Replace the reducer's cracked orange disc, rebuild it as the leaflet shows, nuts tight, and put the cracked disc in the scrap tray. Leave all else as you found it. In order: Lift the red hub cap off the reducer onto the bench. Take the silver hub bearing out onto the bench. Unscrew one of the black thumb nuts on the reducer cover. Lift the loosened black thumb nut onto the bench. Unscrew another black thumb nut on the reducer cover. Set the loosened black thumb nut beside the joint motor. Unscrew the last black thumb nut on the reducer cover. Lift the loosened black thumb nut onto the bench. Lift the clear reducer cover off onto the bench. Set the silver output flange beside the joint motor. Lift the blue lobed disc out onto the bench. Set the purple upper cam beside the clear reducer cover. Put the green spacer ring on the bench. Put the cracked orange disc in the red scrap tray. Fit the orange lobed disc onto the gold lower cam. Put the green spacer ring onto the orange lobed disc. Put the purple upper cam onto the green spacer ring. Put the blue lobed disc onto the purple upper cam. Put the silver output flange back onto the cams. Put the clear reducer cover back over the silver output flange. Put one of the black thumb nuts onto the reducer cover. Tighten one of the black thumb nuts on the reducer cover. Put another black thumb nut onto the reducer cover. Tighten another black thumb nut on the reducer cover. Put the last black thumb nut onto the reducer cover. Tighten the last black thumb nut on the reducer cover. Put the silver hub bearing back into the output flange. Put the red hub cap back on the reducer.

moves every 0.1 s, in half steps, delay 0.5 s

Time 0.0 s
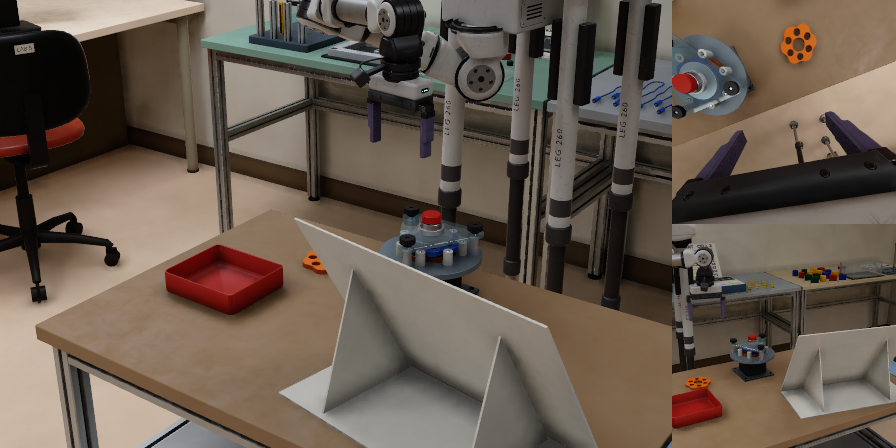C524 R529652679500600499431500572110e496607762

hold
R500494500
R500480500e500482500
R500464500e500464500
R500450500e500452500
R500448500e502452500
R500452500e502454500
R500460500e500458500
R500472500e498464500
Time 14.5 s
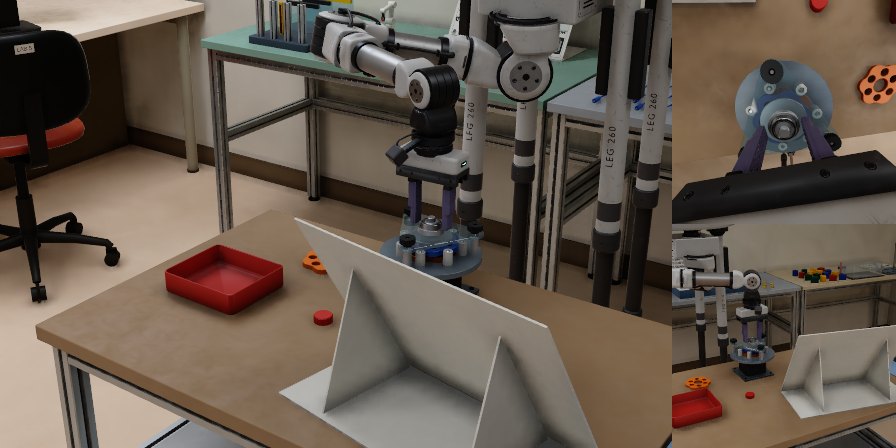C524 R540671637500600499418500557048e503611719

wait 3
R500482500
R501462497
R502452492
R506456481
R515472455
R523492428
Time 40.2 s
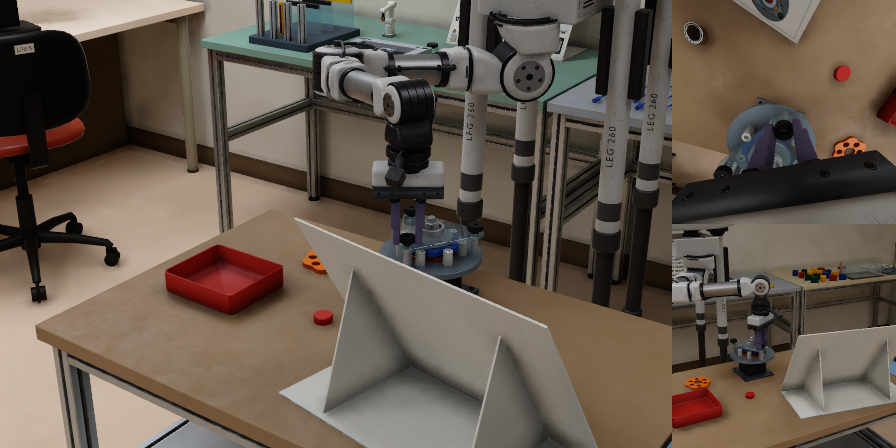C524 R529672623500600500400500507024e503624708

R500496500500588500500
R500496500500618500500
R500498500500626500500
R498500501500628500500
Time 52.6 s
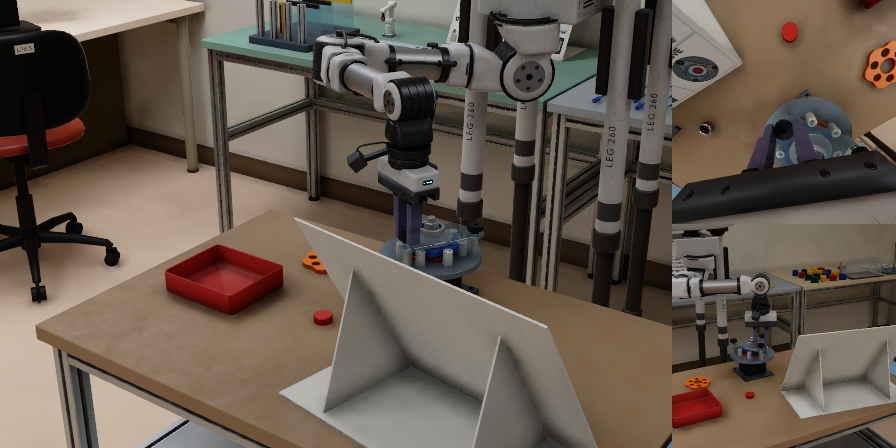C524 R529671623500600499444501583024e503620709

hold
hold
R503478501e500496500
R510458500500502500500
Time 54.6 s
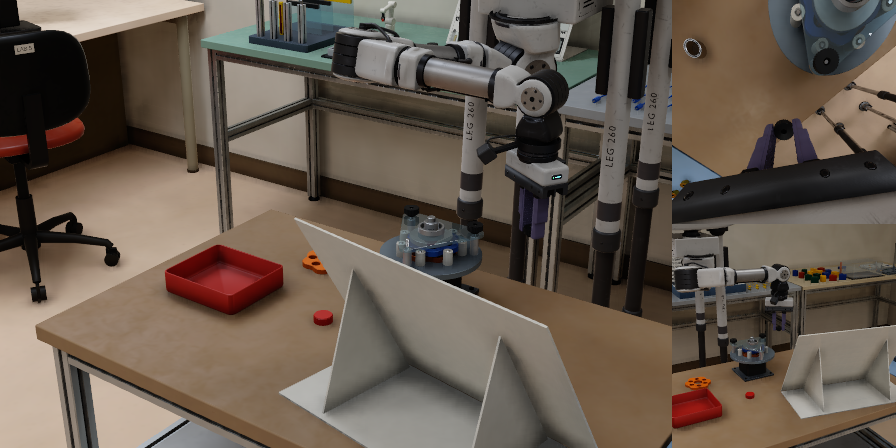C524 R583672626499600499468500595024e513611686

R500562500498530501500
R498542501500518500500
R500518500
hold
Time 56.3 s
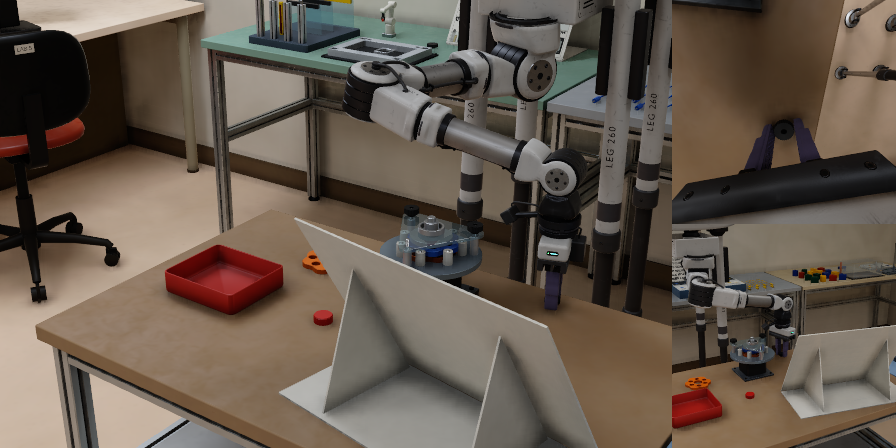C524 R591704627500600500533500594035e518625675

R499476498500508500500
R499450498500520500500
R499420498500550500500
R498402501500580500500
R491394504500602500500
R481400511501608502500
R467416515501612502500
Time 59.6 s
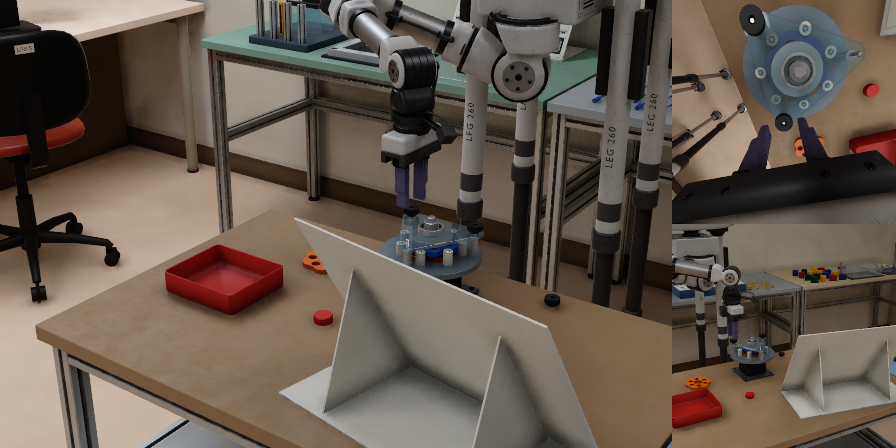C524 R533668654500600499437499423038e508597740

hold
hold
R500500500500500500462
hold
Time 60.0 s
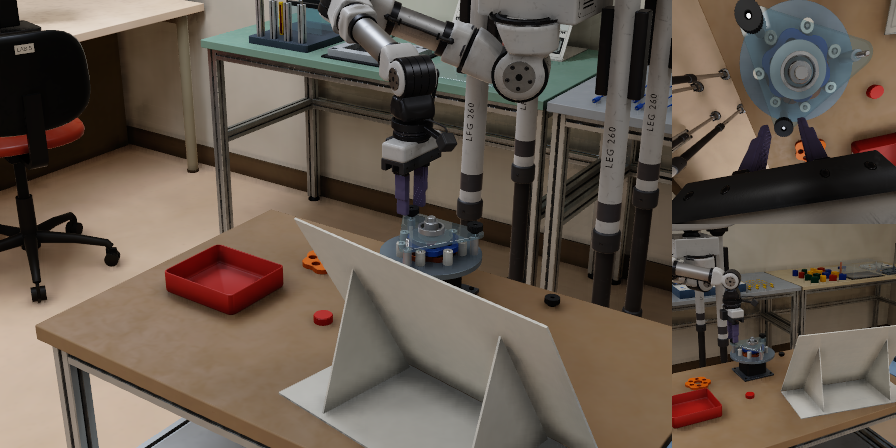C524 R533671653500600499437499423038e507599739

hold
hold
hold
hold
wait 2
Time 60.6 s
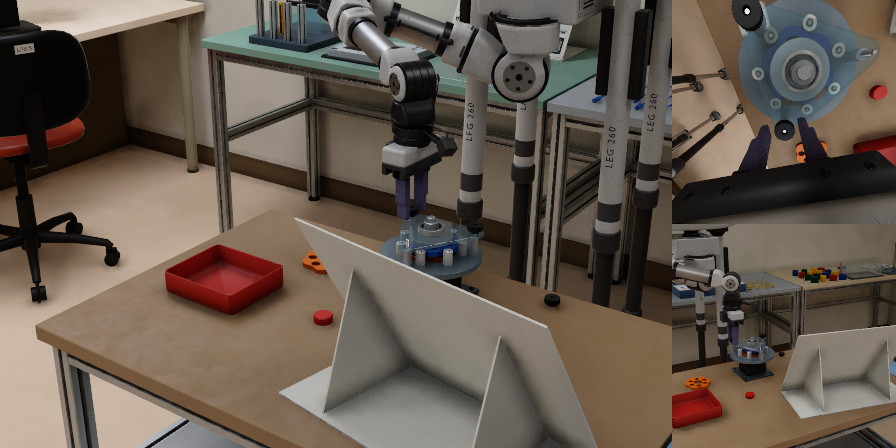C524 R533673654500600499437499423038e507599739

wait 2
R500500500500450500500
R500498500500400500500
R501498502500374500500
R501498502500374500500
R501498502500372500500
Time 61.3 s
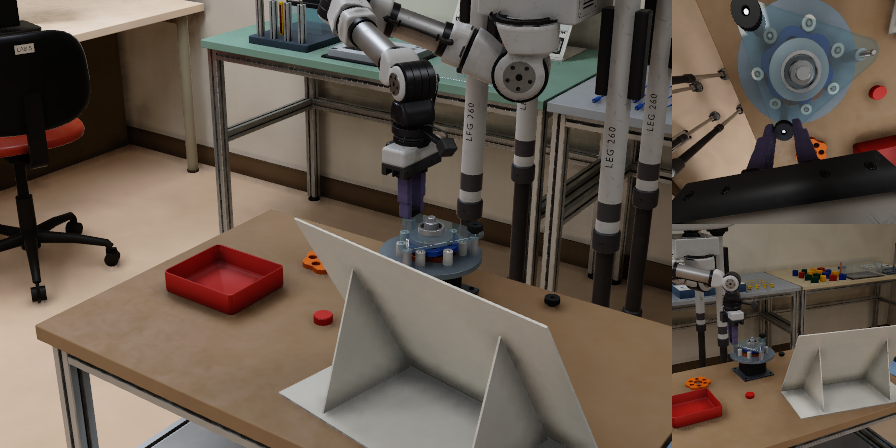C524 R533673653500600499437499423024e507599739

R501498502500372500500e489542498
R501498502500372500500
R501498502500372500500
R501498502500372500500
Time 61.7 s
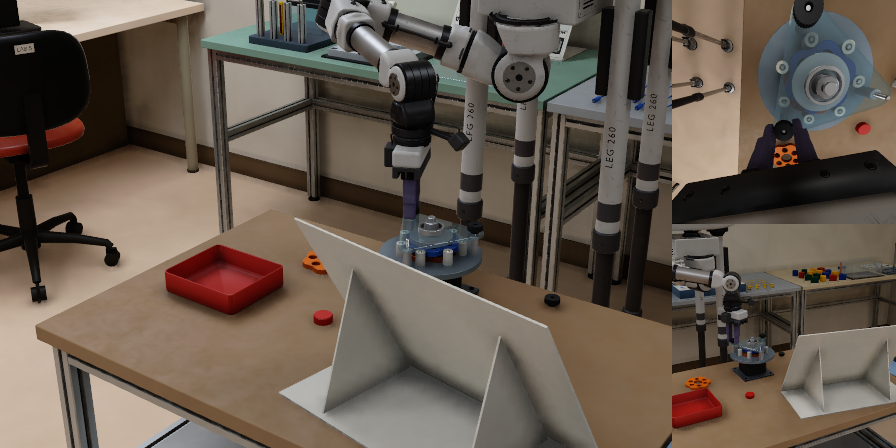C524 R533673653500600499486499401024e506604739

R501496502500372500500
R501496502499372498500
R501496502499372498500
R499496503499372498500
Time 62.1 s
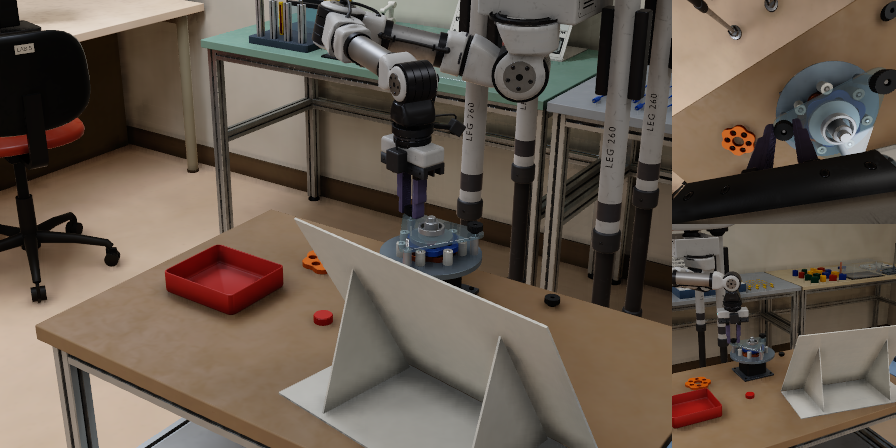C524 R533673653500600500569500427024e504611738

R499496503499372498500
R499496503500372500500
R498496501500372500500
R498496501500372500500
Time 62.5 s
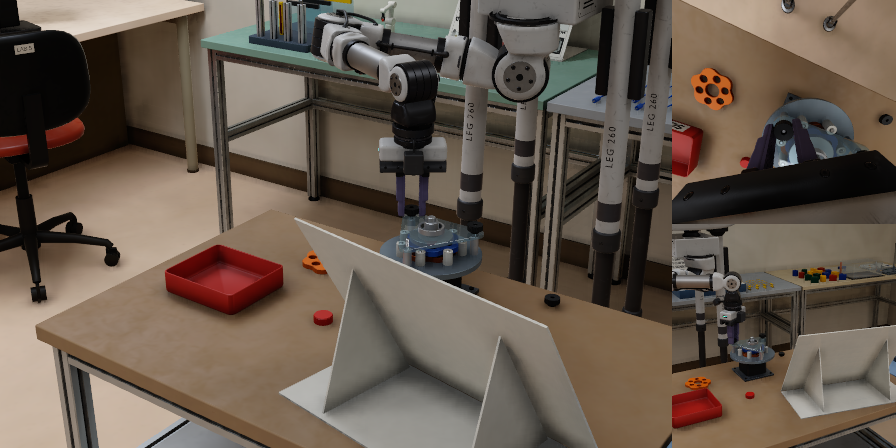C524 R533673653499600500600501509024e503617738

R498496501500374500500
R498494501500374500500
R498494501500372500500
R498494501500372500500e500498500
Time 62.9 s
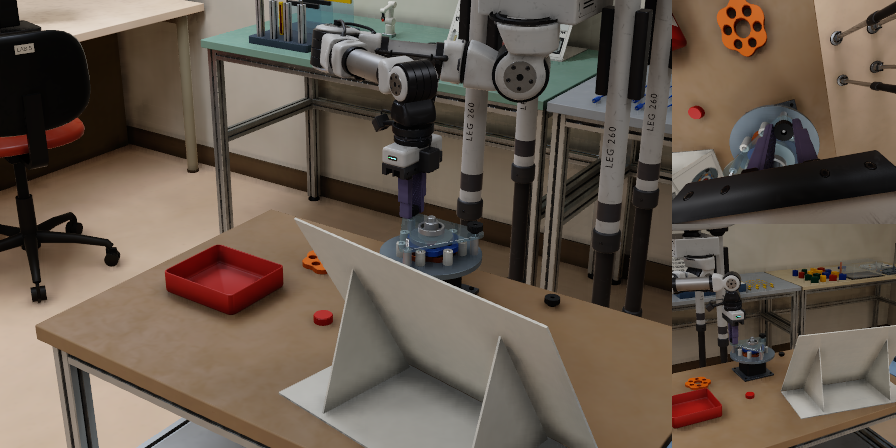C524 R533673653500600499555501583024e502622738

R498494501500372500500e501484502
R500494500500372500500
R500494500500380500500
R500494500499422498500
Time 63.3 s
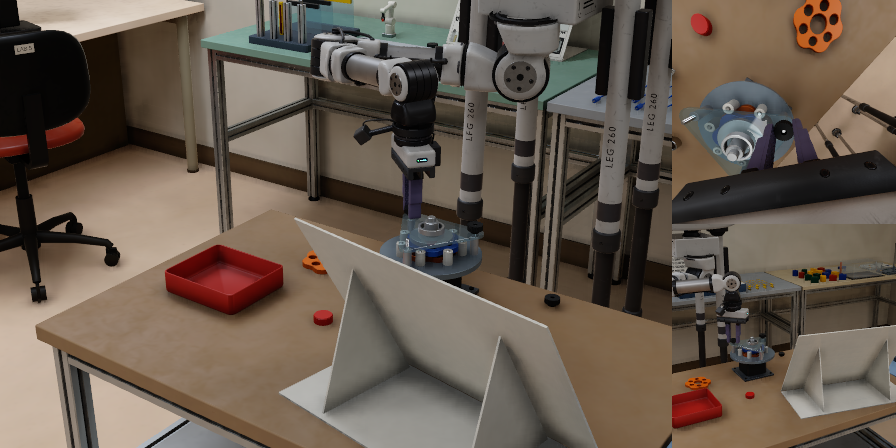C524 R533673654500600500470500595024e502626737

hold
hold
R500494500500500500500
R500500500
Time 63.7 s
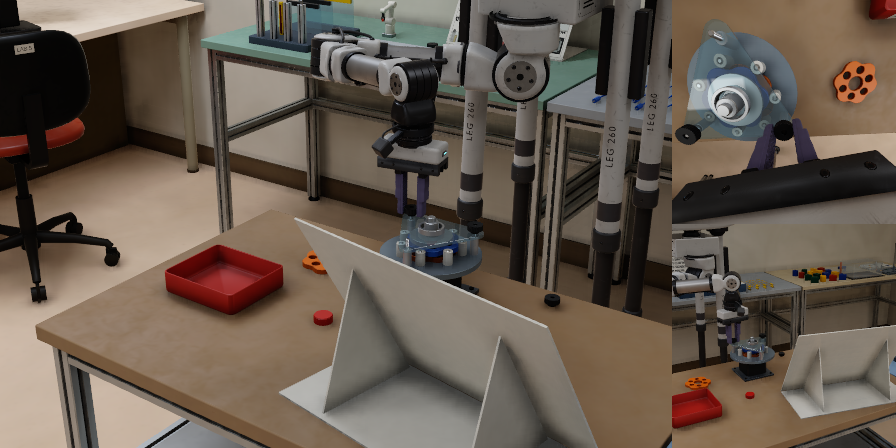C524 R533673654500600500406500535024e502625737

hold
hold
hold
R500500500500500500510
R500500500500500500508
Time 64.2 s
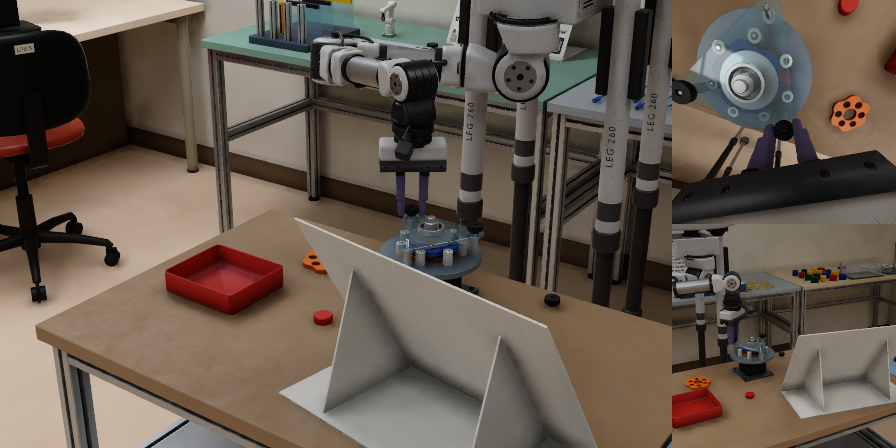C524 R533673654500600500400500502024e501627737

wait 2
R500500500500504500500
R500498500500540500500
R500496500500588500500
R500496500500618500500
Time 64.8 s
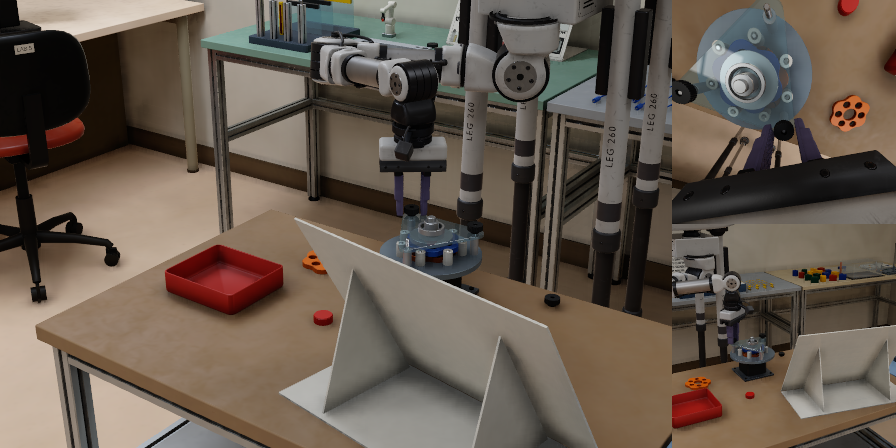C524 R533673654500600500400500502033e501627737

R500498500500626500500
R500500500500628500500
R500500500500628500500
R500500500500628500500e502482503
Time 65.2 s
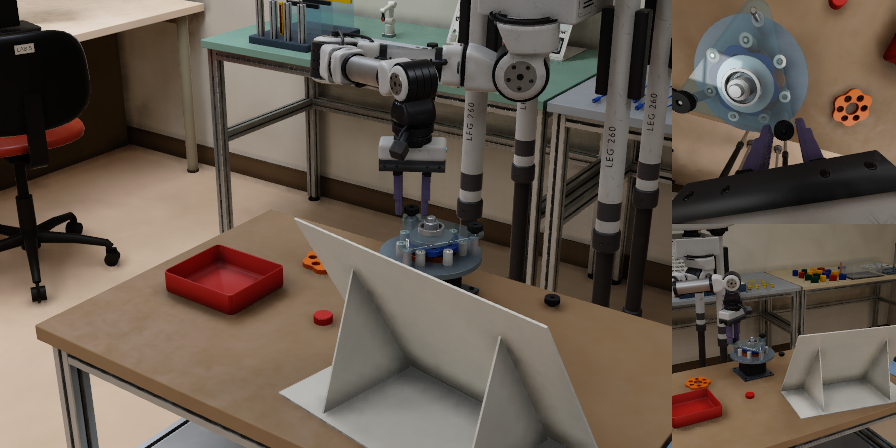C524 R533673654500600500402500520032e501626737

R500500500500628500500
R500500500500628500500
R500500500500628500500
R501500502500626500500
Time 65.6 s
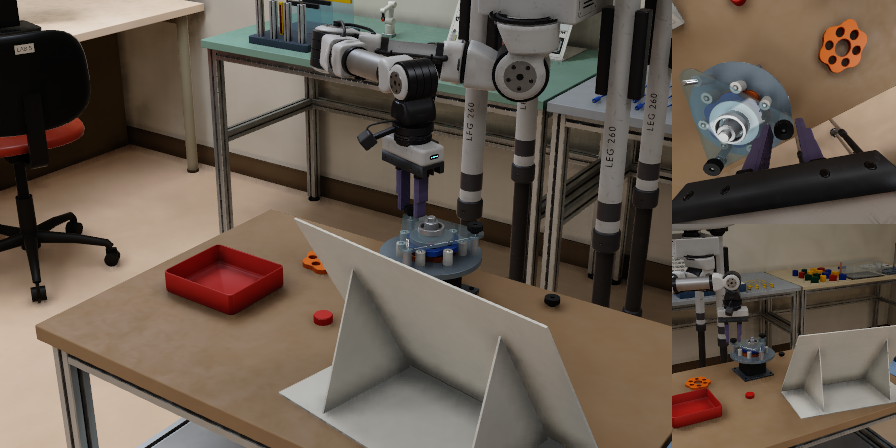C524 R533672654500600500453500588032e502622737

R500500500500626500500
R500500500500628500500e505476504
R500500500500628500500
R500502500500628500500
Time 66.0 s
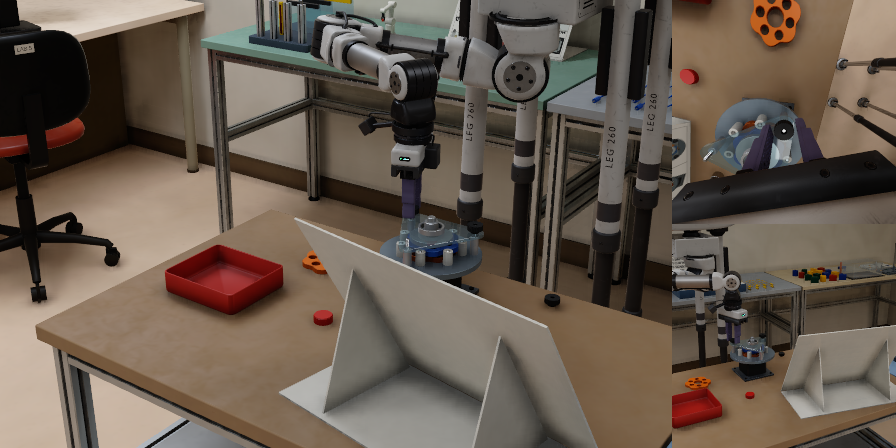C524 R533672654500600500540500592032e503617738

R500500500500628500500
R500500500500628500500
R500500500500628500500
R498500501500626500500e507478500
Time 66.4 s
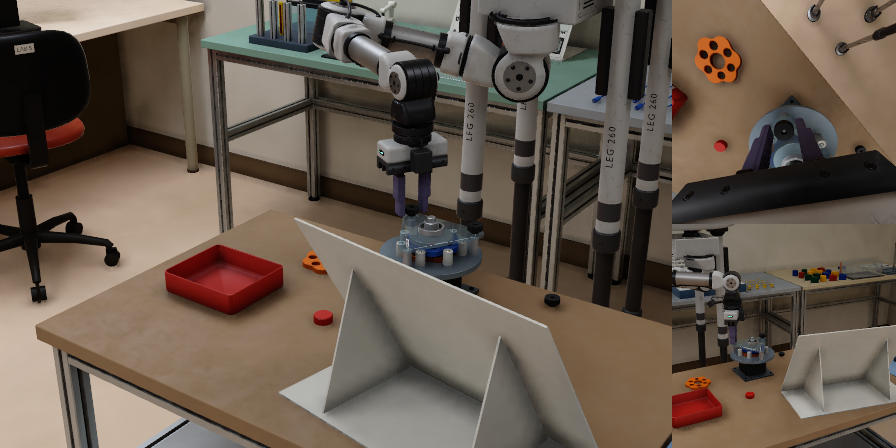C524 R533672654500600500597500526032e504611739

R500500500500626500500e498504501
R500500500500628500500
R500502500500628500500e502496499
R500500500503628501500e498504497
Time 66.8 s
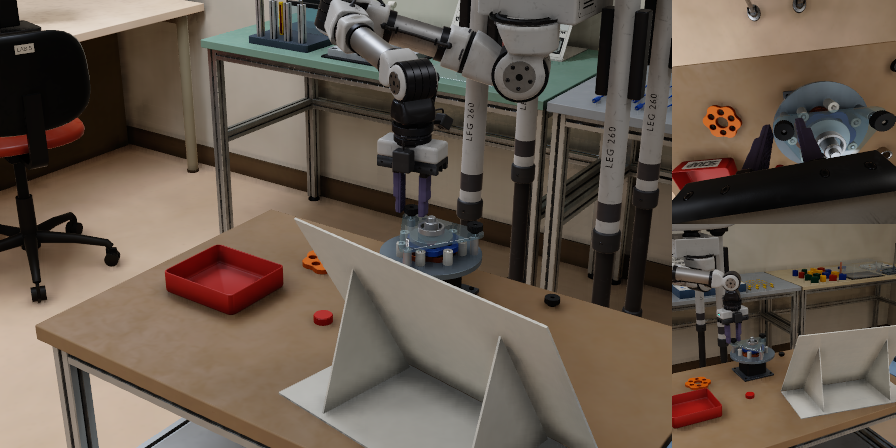C524 R533672654500600499581500441032e505604739

R500500500502624499468
R500500500500588500500
R500500500500540500500
hold
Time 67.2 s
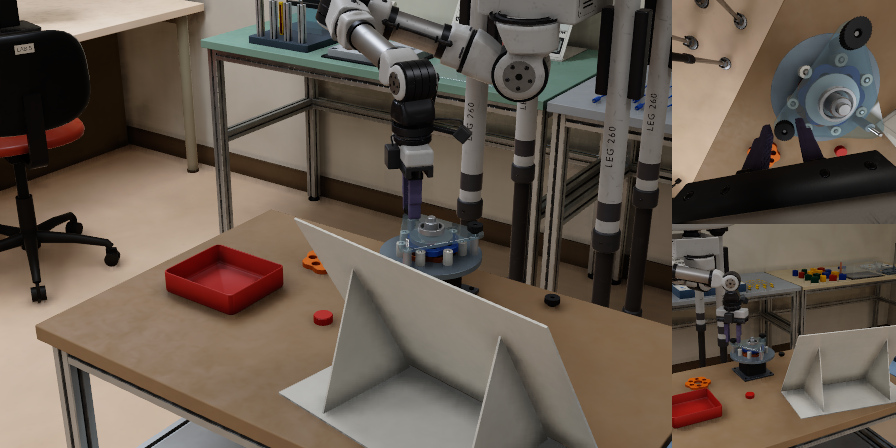C524 R533673654500600499504499400032e506602739

hold
hold
hold
hold
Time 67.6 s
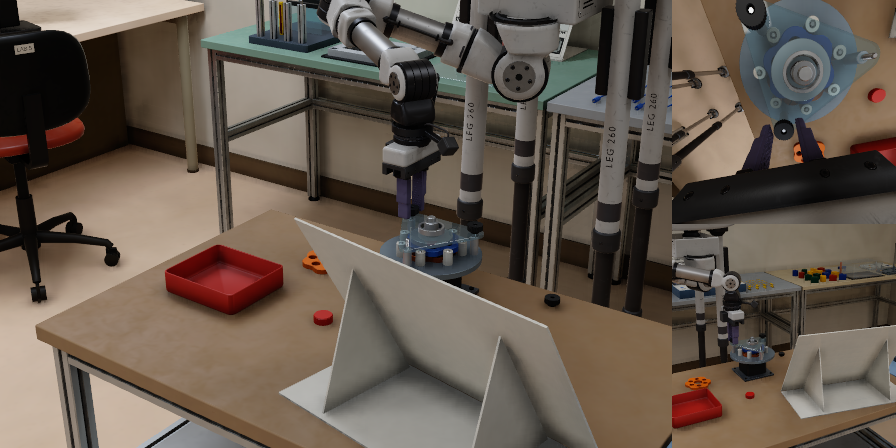C524 R533673654500600499437499422032e507600739

R501500502500450500500e492522503
R501500502500400500500
R501500502500374500500
R501500502500372500500
R501500502500370500500
R501500502500370500500
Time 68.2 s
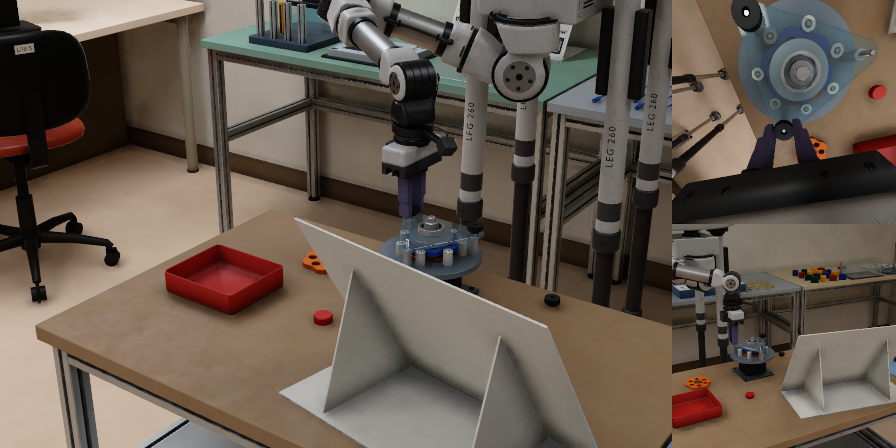C524 R533673653500600499437499423024e507599739

R501498502500370500500
R501498502499372498500
R501498502499372498500e493540500
R501498502499370498500
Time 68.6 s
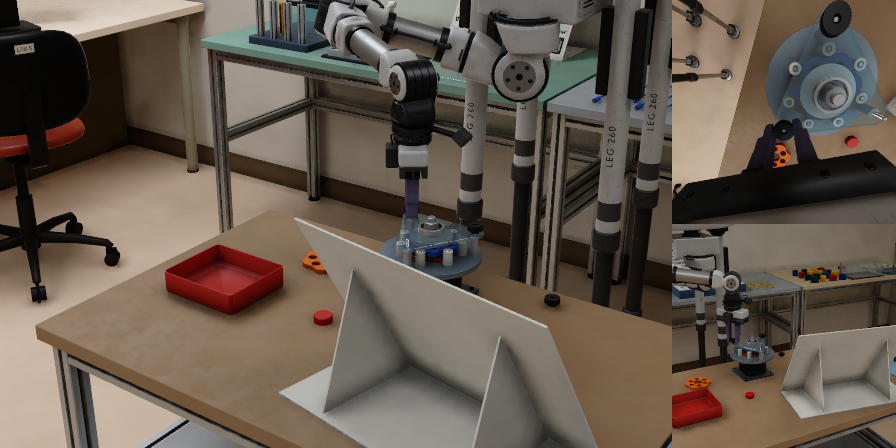C524 R533673653500600500508500400024e505606739

R501498502499370498500
R501498502499372498500
R501498502499372498500
R501498502500370500500
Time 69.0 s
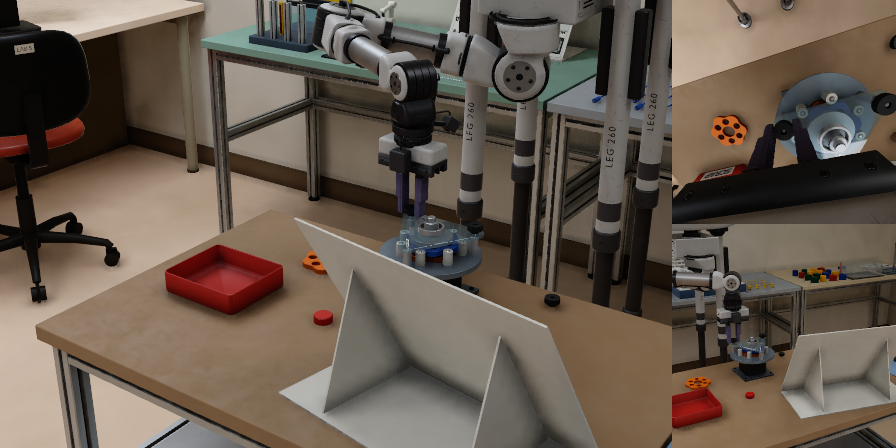C524 R533672653499600500583500444024e503612738

R500498500500370500500
R498496501500372500500
R498496501500372500500
R500496500500372500500
